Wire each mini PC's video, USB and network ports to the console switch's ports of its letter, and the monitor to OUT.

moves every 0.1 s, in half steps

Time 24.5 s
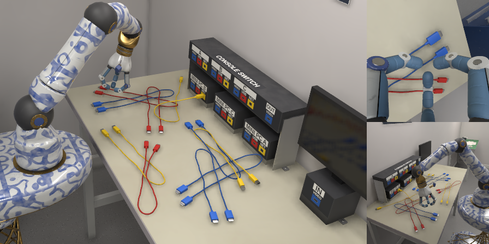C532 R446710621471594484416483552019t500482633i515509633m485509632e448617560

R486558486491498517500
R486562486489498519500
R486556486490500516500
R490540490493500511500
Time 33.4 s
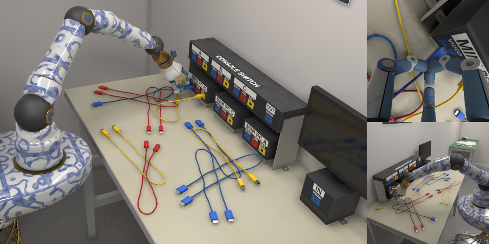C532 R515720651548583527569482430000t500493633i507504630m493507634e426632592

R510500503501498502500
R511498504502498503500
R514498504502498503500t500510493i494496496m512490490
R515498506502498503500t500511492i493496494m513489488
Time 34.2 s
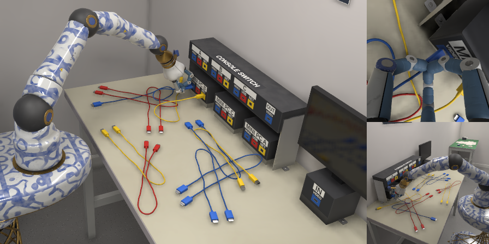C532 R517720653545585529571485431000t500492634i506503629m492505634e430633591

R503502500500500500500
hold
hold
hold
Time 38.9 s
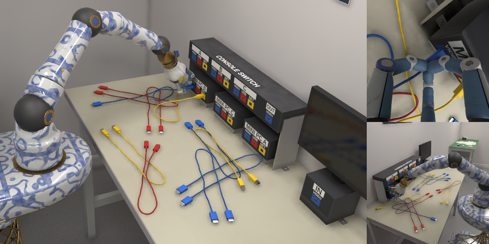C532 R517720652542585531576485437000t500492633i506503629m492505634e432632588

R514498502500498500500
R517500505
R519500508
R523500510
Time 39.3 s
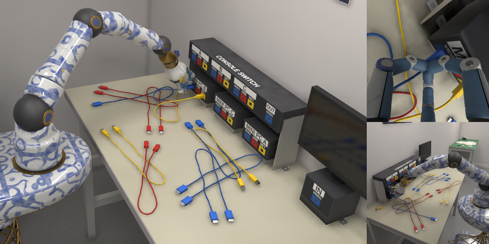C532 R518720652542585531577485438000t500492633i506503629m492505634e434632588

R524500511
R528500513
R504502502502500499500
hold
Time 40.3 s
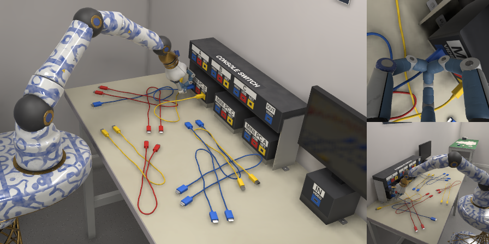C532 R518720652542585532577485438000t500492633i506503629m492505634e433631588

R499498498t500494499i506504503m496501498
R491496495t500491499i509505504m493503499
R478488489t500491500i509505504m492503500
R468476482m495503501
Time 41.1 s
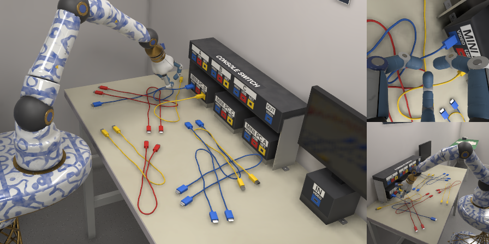C532 R502709646537586537585485450019t500482632i515509633m485509633e425618578

R422480498490424503500
R424486507490414503500i500499500
R426490510491412502500
R425490511491410502500
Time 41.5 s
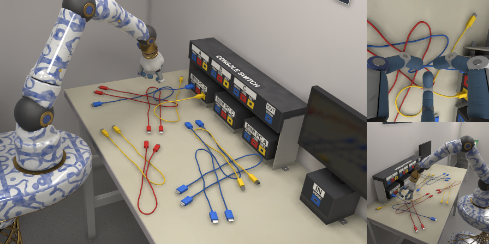C532 R485707647511589545598484508018t500483632i515509633m485509633e431611566

R423492512490410500500
R424492514490408497500
R424492514492408496500
R424492514493410495500
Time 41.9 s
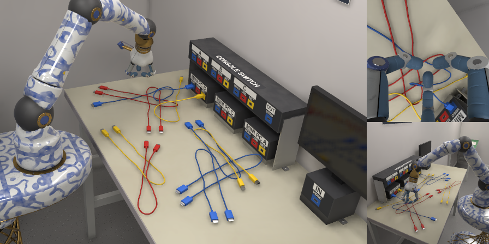C532 R468705650486592537572484568018t500483632i515508633m485509633e436613565

R424492514493410495500
R422492514495410494500
R422492514497412492500
R426494516498416491500
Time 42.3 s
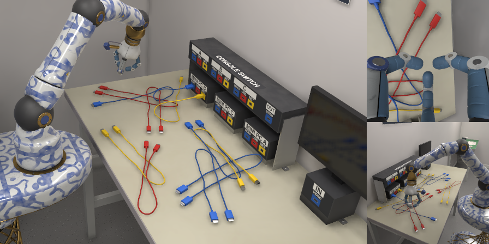C532 R451703652472594520515484598018t500483632i515508633m485509633e437616569

R440502517499426493500
R458508521498438494500
R486518524499464496500
R509524524500486500500
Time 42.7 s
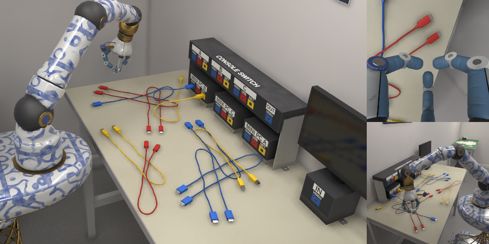C532 R444706657471595508478485596018t500483632i515508633m485509633e437622577

R513518513
hold
R500500500
hold
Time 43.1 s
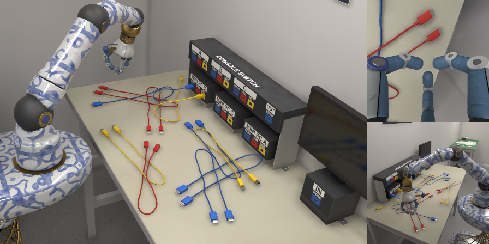C532 R446707658470595508477484596018t500483632i515508633m485509633e439625579

R500502500
R494512499502500503500
R490524500503500508500e502504503
R484544500504500515500
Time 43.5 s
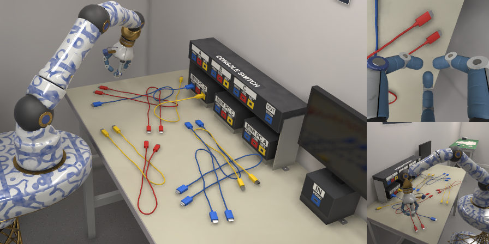C532 R444711658466594510478482596018t500483632i515508633m485509633e439626579

R478558497505500519500
R478560497505502519500
R480556498505502516500
R483542498504500512500
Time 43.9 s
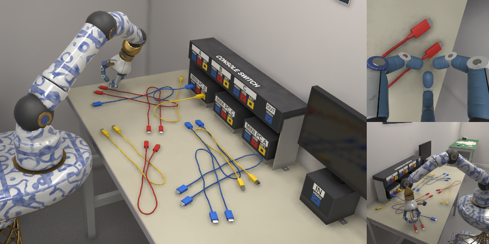C532 R439723658455588513481476595018t500483632i515508633m485509633e445631580

R489528499503500508500
R493518501
R494516502501500502500
R494516502
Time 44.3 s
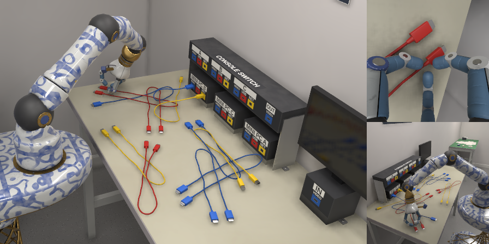C532 R437727658452587514482475595018t500483632i515508633m485509633e446633581

R494514499
R496510501
hold
Rt500499501m500499500
hold
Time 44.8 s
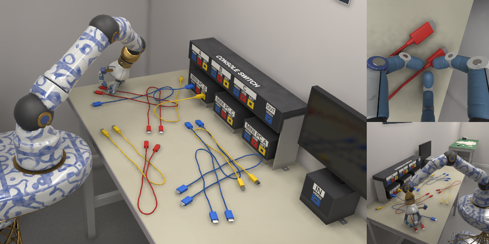C532 R437728658453587514482475595018t500483632i515508633m485509632e446634582

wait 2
R497508500t500502501i497499500m502498500
Rt500504501i495498500m504497500
Rt500504501
Rt500504501i495497500m504497501
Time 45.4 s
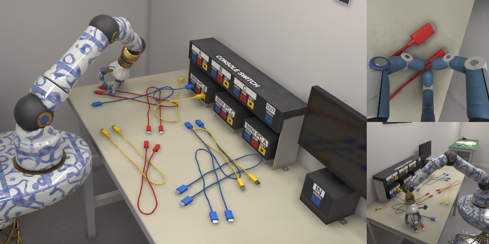C532 R437729658453587514482475595011t500486632i512507633m488507632e446634582

Rt500504500m504498500
Rt500504500i496498500m504497500
Rt500505500i496498501m501500500
Rt500501500
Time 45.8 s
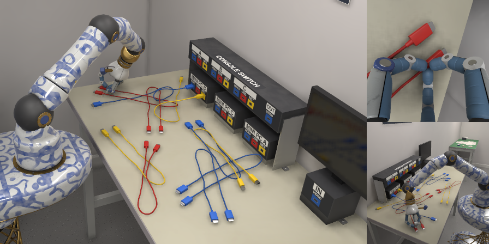C532 R436729658452587514482474595005t500490633i511506632m491505633e447634582

Rt500499499m500500499
R501508502t500499499i495498500
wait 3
Ri495498500
hold
Rt500502498i497499498m503498497
Rt500506496i492496495m508495494
Rt500510493i487494491m513492490
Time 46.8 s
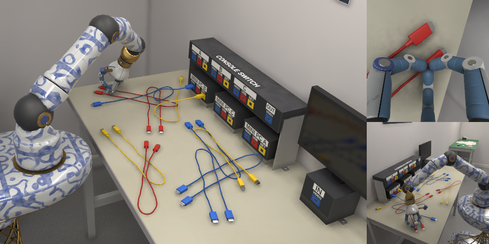C532 R436729658452587514482474595005t500490632i510505631m491506632e447634582

Rt500510493i487494492m513492490
R500500500t500508495i492496496m510493492
R502494499t500509494i491495495m512492490
R504484499t500510493i491495494m513491489
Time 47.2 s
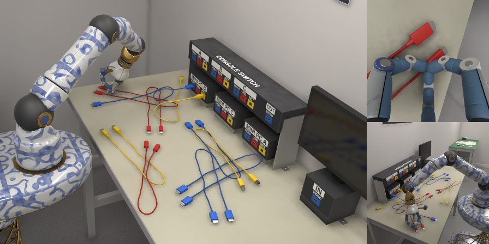C532 R437729658452587514482475595001t500491632i506503629m492506633e447634581

R506472498t500507495i494497496m509493492
R509462498
R510456497
R510458497
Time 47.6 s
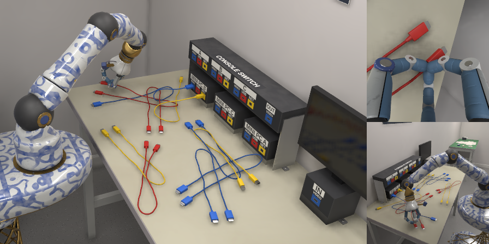C532 R438721658452587514482474595001t500491632i506503630m492506633e446631579

R509466495
R506482498
hold
hold
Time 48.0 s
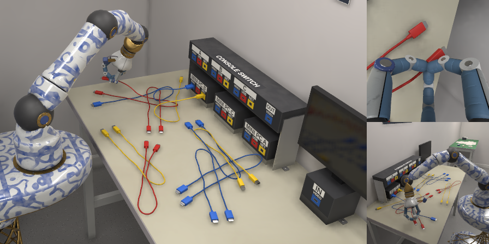C532 R440717657452587514482475595001t500491632i506503630m492506633e445629578

hold
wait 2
R500480500
R503462498500504500500
R521462488500524503500
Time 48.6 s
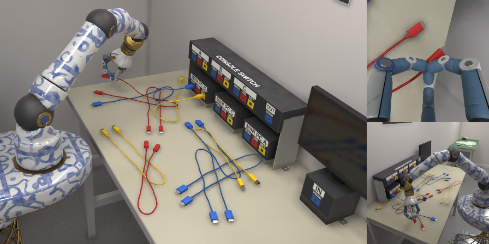C532 R440713657453587515483474595001t500491632i506503630m492506633e445627577

R542474479500546503500
R561486474502564503500
R569494471502576503500t500508495i493496496m510493492
R570500470502578503500t500509494i492496495m511492490
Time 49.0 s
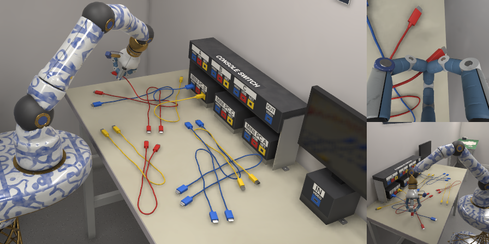C532 R451710653461586534525474593001t500491632i506503630m492506633e444619566

R571500467502580503500t500510493i491495493m513491489
R569498468504580502500i490494492m513491488
R572498468504580502500
R569500471504578502500t500510492
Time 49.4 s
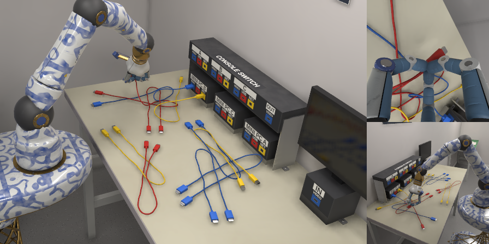C532 R467710647486584553573473563001t500491633i506503630m492506633e440611557

R569500471504580499500
R569500471504580499500
R567500472504580499500
R569502474503580498500
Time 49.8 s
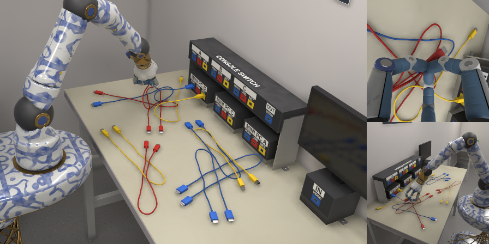C532 R483710640517582554596473511001t500491633i506503630m492506633e433607557

R568500477503580498500
R566500481503576498500
R567502485502572496500
R566506496501556494500
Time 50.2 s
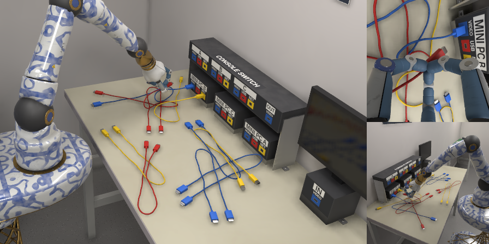C532 R498711635544581538586473458000t500491633i506503630m493506633e419611571

R562510507501540494500
R558520515499522496500
R551526523498510497500
R544526524
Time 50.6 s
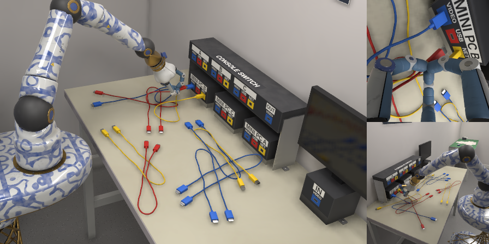C532 R511714637553580528576471441000t500491633i506503630m493506633e418621585

R536522520
R520512512
Rt500509494i492495494m512492490
Rt500508495i493496496m510493492
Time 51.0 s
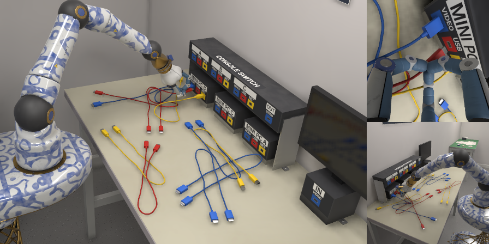C532 R516717640553580528575471441000t500491633i506503630m493506633e422626588

hold
R501500502
R504502502
R507504502
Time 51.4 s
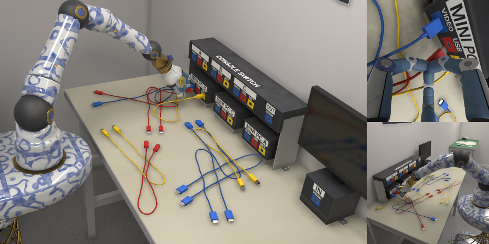C532 R516718640553580528575470441000t500491633i506503630m492506634e422626588

R510506503
R510506503
R508506501
R508504501
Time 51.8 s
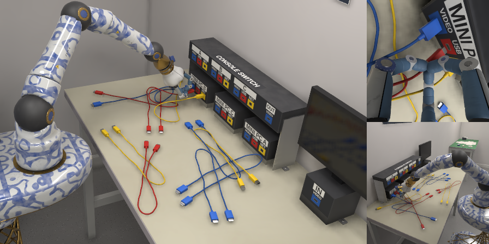C532 R518719641553580528575470441000t500491633i506503630m492506634e424627589

R510502503
R511502501
R510502500
R508502501
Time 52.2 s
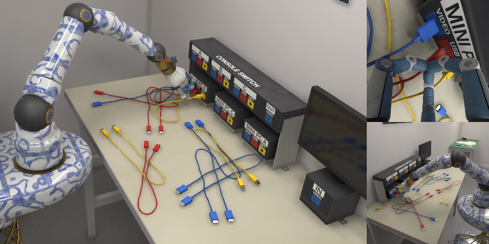C532 R521720641553580528575470441000t500491633i506503630m492506634e426628589

R508500504500502503500
R508496507498504507500
R511494507498504507500t500509494i492496495m511492491
R512494508498504507500t500510493i491495494m512492490
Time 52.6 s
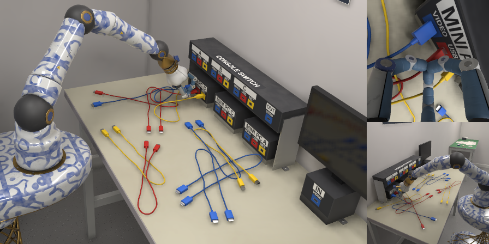C532 R521719642550582526575473440000t500491633i505503630m492505634e426631590

R515496509499504506500t500511492i490494492m514491488
R516498510500502503500i490494492m515491487
R519500508
R522500508t500512491
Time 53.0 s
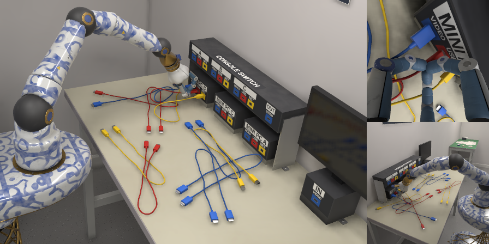C532 R522719643548584524575474439000t500490634i504502630m491503633e427633591

R525500509
R503502500500500500500
hold
hold
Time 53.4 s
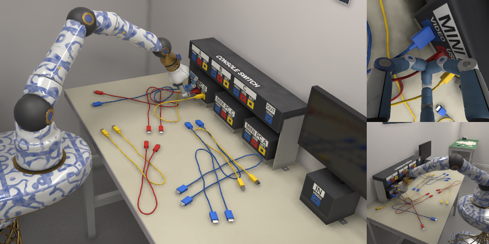C532 R522719643548584524575475440000t500490634i504502630m491503633e427633591

hold
hold
hold
hold
R505500496
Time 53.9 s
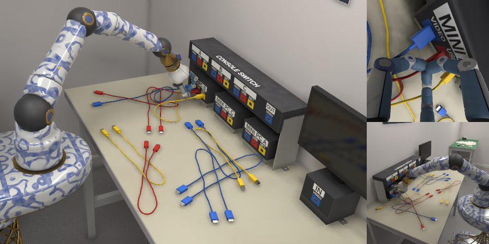C532 R522719643548584524576474440000t500490634i504502630m491503633e427633591

R507500492
R508500494
R512498498
R515498503
